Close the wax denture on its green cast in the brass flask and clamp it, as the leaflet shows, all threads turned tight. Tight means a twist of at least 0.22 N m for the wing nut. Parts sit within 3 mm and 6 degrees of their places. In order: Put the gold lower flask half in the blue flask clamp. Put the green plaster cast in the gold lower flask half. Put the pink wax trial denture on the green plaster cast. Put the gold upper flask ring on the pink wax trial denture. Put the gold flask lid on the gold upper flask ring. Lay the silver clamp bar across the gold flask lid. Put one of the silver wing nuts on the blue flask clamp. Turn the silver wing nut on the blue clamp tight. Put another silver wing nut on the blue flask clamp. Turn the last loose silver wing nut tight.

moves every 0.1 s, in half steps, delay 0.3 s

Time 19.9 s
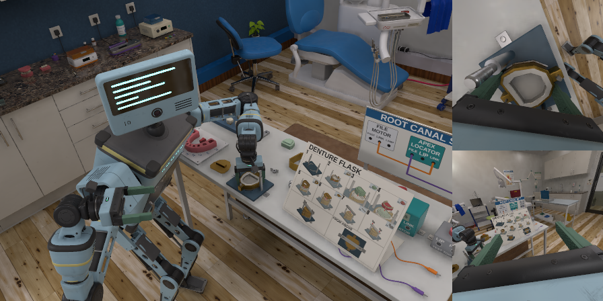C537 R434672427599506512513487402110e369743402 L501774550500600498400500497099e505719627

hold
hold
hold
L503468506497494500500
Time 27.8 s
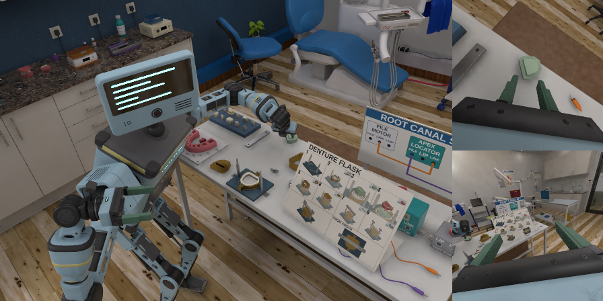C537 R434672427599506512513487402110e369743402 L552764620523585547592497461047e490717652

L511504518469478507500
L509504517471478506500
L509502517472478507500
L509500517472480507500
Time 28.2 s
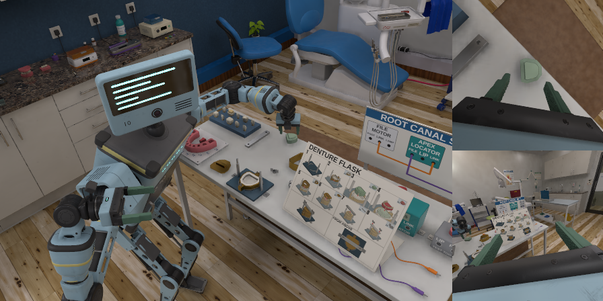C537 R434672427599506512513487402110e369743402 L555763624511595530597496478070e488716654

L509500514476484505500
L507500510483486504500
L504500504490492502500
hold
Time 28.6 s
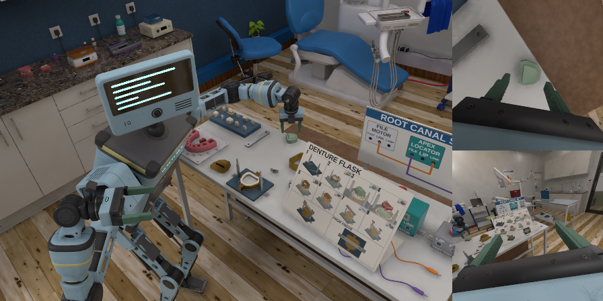C537 R434672427599506512513487402110e369743402 L557764628502600509600498495070e487716655

hold
L499500501500500500500
hold
hold
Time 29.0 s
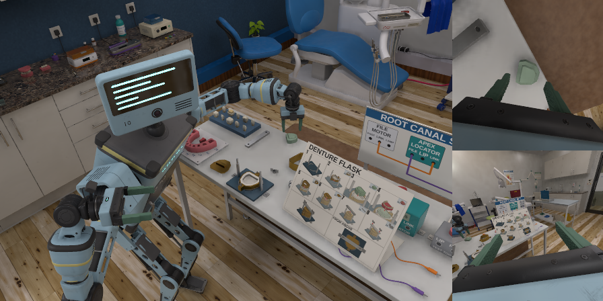C537 R434672427599506512513487402110e369743402 L558764629500600500600500501070e487716655

hold
L501530499
L503556500500498500500
L501556501
L500540500
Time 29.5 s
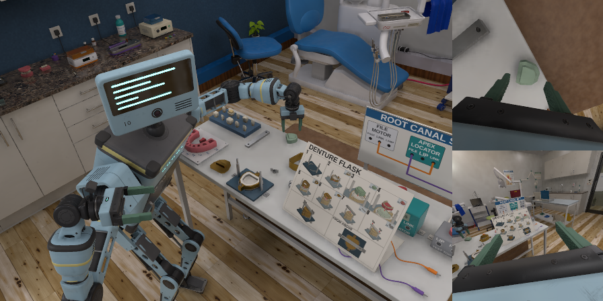C537 R434672427599506512513487402110e369743402 L558764629500600500600500501070e486716656

L499522499
hold
hold
hold
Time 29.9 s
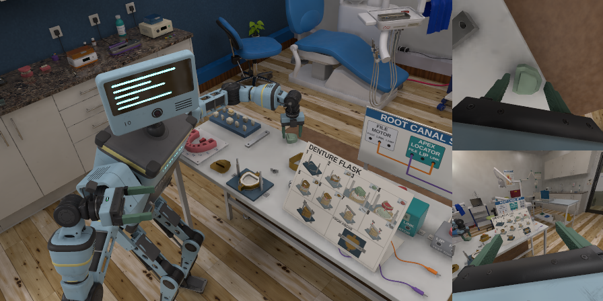C537 R434672427599506512513487402110e369743402 L558775629500600500600500502070e486719655

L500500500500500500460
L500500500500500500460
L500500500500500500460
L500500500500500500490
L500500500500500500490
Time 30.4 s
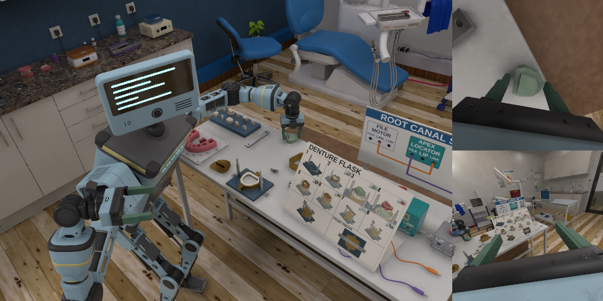C537 R434672427599506512513487402110e369743402 L558775629500600500600500502062e486719655

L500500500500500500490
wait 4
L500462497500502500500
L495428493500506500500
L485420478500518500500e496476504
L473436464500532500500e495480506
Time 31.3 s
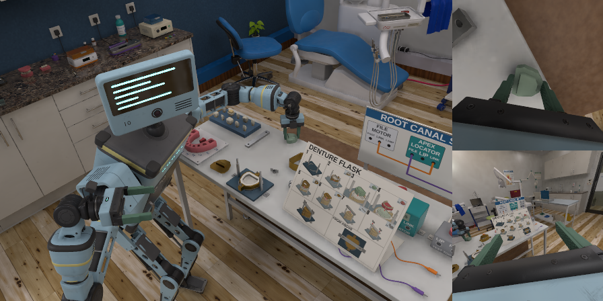C537 R434672427599506512513487402110e369743402 L558775629500600500600500502053e486719655

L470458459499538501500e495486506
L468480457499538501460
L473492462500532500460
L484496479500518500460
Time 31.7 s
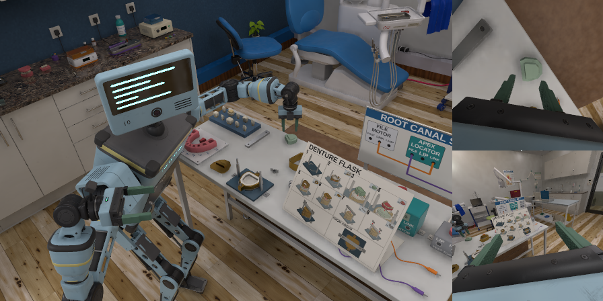C537 R434672427599506512513487402110e369743402 L554759623501600500599499485044e486715656

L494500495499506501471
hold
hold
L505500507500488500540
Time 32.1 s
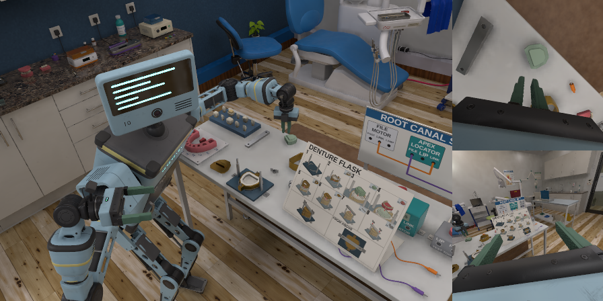C537 R434672427599506512513487402110e369743402 L549757617501600500594499466008e485714657

L511500515500476500540
L515500519500468500540
L515500519500464500540
L515502519500464500536
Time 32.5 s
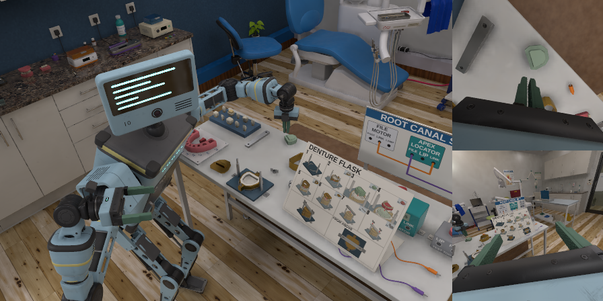C537 R434672427599506512513487402110e369743402 L550757618500600500596500472012e485714657

L518506519500464500500
L518510519500466500500
L514514518500468500500
L511524515500474500500
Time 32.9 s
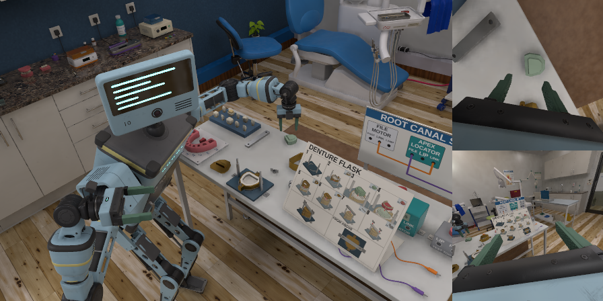C537 R434672427599506512513487402110e369743402 L553758622500600500600500498069e485714657

L507532510501484499500
L503526506501492499500
L501512501
L500504500
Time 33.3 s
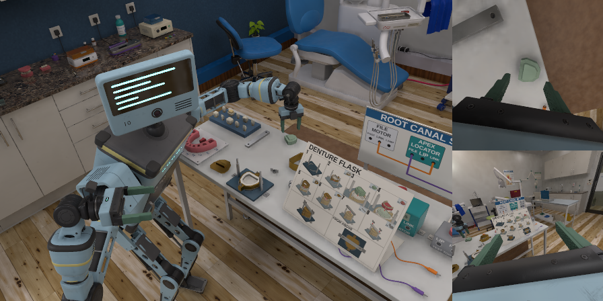C537 R434672427599506512513487402110e369743402 L556762626500600499598500520070e486715656

hold
hold
L501530501501500501500
L503556500
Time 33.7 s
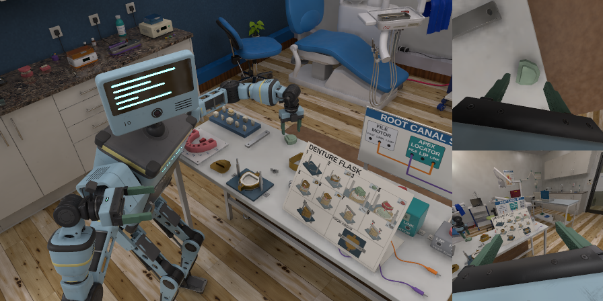C537 R434672427599506512513487402110e369743402 L557765626501600500598499522070e486716656

L503556500
L501538501
L500520500
hold
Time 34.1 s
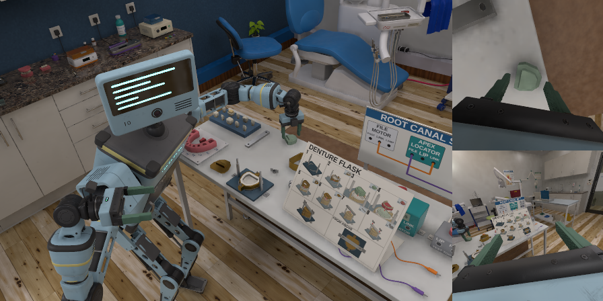C537 R434672427599506512513487402110e369743402 L557772626500600500598500522070e486718655

L500502500
hold
hold
hold
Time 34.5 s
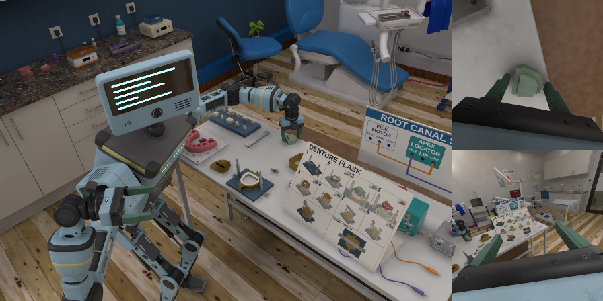C537 R434672427599506512513487402110e369743402 L557776626500600500598500522070e486719655

L500498500499500501460
L500500500499500501460
L500500500500500500460
L499500499500500500490
L500500500500500500490
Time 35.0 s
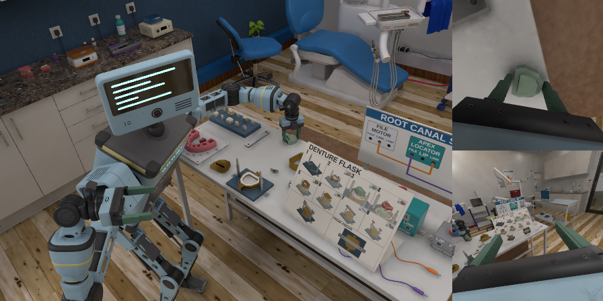C537 R434672427599506512513487402110e369743402 L557776626499600500598501522055e486719655

L500500500500500500490
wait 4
L499464499
L495430493500506500500
L486422479500518500500
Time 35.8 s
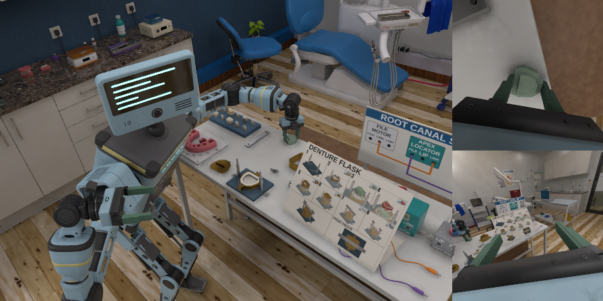C537 R434672427599506512513487402110e369743402 L557776626499600500598501522053e486719655

L477434468500530500500
L474456466500534500500
L473476464500536500500e496490504
L472490463500538500500e496492504
